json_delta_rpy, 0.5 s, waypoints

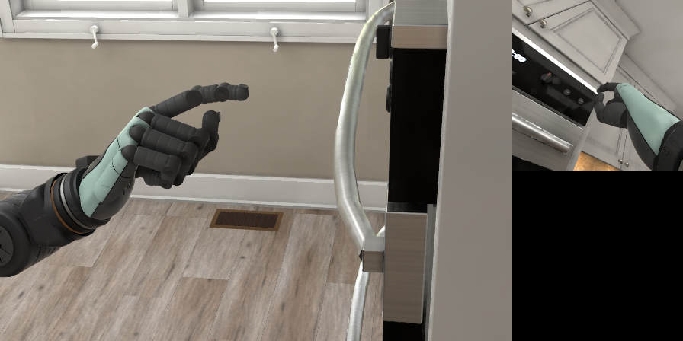R 218 -513 1494, 69 -71 -14, 10 -10 99, 0, tips 33 78 94, 29 110 121, 6 40 64, -10 37 59, -22 38 55. Camera -119 -1076 1843, 48 74 -48, 82 -56 -5

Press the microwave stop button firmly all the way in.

{"arm": {"position": {"x": -2.5, "y": 3.7, "z": -0.2}, "rotation": {"roll": 0.1, "pitch": 0.1, "yaw": 0.3}, "thumb": {"thumb_x": -0.1, "thumb_y": 0.1, "thumb_z": 0.0}, "index": {"index_x": -0.4, "index_y": 0.2, "index_z": 0.7}, "middle": {"middle_x": -0.1, "middle_y": -0.5, "middle_z": 0.7}, "ring": {"ring_x": 0.0, "ring_y": 0.0, "ring_z": -0.1}, "little": {"little_x": 0.5, "little_y": -0.7, "little_z": 0.2}}}
